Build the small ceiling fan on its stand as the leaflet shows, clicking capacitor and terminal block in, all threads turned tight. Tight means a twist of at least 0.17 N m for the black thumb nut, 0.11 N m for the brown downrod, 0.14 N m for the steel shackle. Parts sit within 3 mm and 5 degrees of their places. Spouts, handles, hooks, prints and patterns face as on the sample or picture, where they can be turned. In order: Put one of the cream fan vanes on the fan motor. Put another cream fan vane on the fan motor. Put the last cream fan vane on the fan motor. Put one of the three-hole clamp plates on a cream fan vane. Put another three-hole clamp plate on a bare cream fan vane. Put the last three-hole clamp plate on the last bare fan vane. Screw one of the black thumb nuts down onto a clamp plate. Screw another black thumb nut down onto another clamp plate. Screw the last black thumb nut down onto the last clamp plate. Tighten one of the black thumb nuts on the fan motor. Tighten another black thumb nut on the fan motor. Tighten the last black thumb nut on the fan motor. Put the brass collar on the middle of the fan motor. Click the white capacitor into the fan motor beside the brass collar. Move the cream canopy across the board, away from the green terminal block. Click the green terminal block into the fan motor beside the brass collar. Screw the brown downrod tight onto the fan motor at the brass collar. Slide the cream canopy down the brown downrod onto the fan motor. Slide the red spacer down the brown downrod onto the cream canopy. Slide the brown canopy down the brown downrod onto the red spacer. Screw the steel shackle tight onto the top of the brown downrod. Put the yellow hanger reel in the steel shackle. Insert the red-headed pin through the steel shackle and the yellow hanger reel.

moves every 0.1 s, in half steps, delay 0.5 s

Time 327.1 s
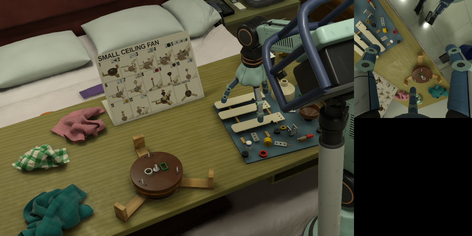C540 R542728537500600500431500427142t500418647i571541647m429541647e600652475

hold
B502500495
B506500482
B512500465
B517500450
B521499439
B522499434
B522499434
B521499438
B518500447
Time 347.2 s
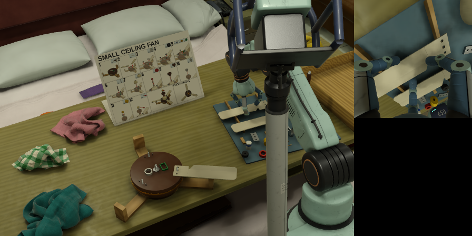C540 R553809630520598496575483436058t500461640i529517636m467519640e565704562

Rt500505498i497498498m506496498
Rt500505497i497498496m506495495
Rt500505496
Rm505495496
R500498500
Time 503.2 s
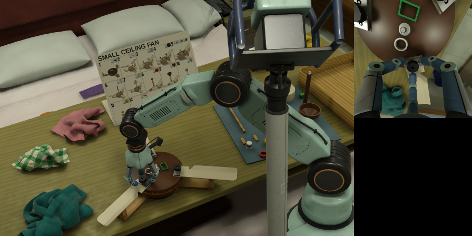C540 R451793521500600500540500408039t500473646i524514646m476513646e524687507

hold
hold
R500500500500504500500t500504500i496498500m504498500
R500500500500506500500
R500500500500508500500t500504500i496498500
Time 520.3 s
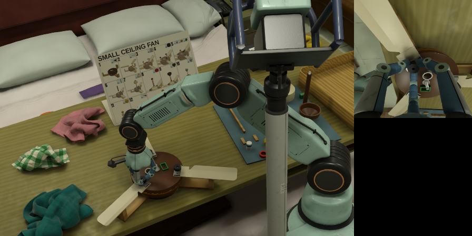C540 R451794520500600500526500597018t500484646i515507646m485511646e524688507

R504500501501558498500
R502498501501522498500
hold
Ri471492482m523479482
R504500501500506500500
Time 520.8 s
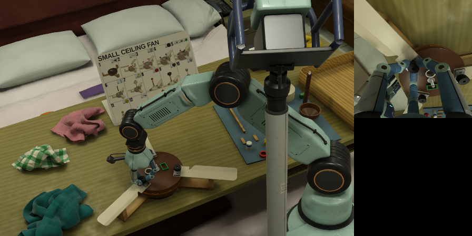C540 R451794520499600500549501587018t500484646i515507646m485511646e524687508

R504500501500542500500
R504498500500574500500
R503498499501558498500
R503500499501522498500i471493482m522478482
hold
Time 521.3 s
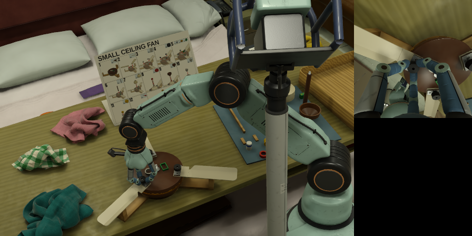C540 R451794521500600500564500577018t500484646i515507646m485511646e524688508

hold
R503498499500544500500
R503498499500580500500
R503500499500560500500i470494482m522477481
hold
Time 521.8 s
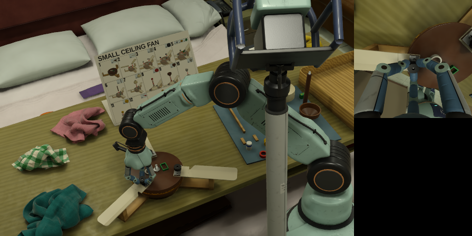C540 R451794521500600500588500548018t500484646i515507646m485511646e524688507

hold
R503498499501502498500i469497482m521475480
hold
hold
R503498499500498500500t500517492i476494487m519482486
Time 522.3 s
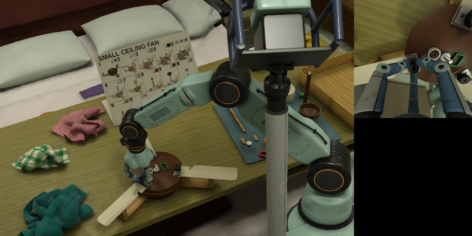C540 R451794521499600500599501512018t500484646i516506646m486511645e524687508

R503498499500496500500t500506498i491499497m506493497
R503498499500494500500t500499500i501501500m499500500
R502500501500486500500t500497500i502502500m497501500
R500500500500450500500t500496500i503503500m495502500
R500500500501408498500t500490499i507507500m490504500
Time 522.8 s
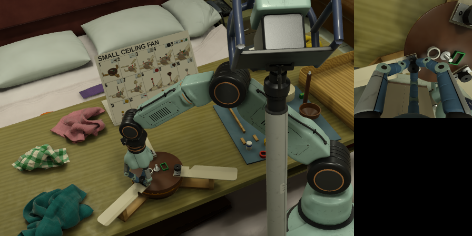C540 R451794521500600500599500512018t500484646i516506646m486511645e524688507

R501498498499390497500t500489499i506506500m492503501
R500500500498388499500t500494499i504505500m496500500
R500500500499386502500t500499500i501502500m499499500
R500500500500386500500m500499500
R500500500500386500500
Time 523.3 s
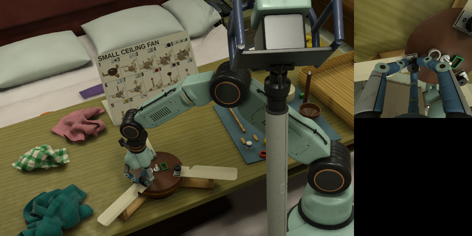C540 R451794521500600500592500540027t500479647i519508646m482513646e524687507

R500500500498392499500
R500500500498432499500
R500500500500476500500
hold
hold
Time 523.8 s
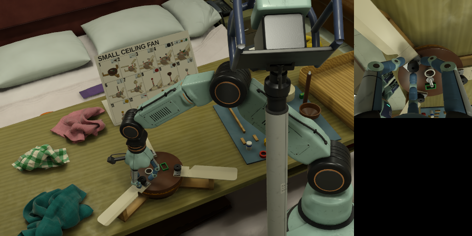C540 R451794520500600500509500600040t500472646i524513646m476514646e524687507

Rt500504500i496498500m503498500
R499500502500502500500
R500500500500504500500t500504500m503498500
R500500500t500504500i496498500m503498500
R500500500500502500500t500504500i496498500m503498500
